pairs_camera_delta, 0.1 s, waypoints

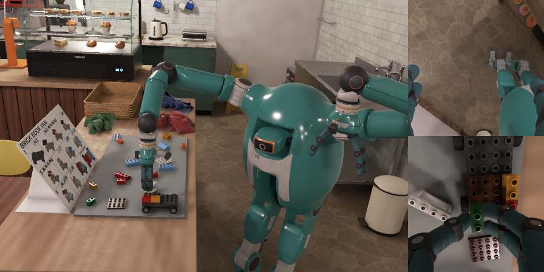R -204 176 1395, -4 94 34, 3 34 -94, 10, tips 0 -12 145, 12 14 147, -12 15 147. L 376 68 1083, -5 92 39, -72 -31 62, 126, tips 0 75 145, 12 -74 147, -12 -74 147. Base. Camera 807, 5 -92 -39

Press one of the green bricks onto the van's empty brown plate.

R: position x=+0 y=+9 z=+4 rotation rx=-0.5 ry=+0.0 rz=+0.0 grip=-10 thumb thumb_x=+0 thumb_y=+19 thumb_z=-9 index index_x=+0 index_y=-16 index_z=-6 middle middle_x=+0 middle_y=-16 middle_z=-7 | L: position x=+0 y=+0 z=+1 rotation rx=-0.2 ry=+0.1 rz=-0.3 | base forward=+0 left=+0 turn_left=+0.0
